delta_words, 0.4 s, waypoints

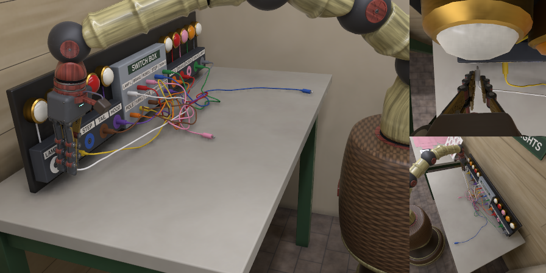R -321 458 892, -18 98 7, 35 0 94, 13. Base. Camera 1331, -2 42 91, 100 4 0

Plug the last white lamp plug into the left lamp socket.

R left 8 away 5 tipaway 0 close 6 B500500500
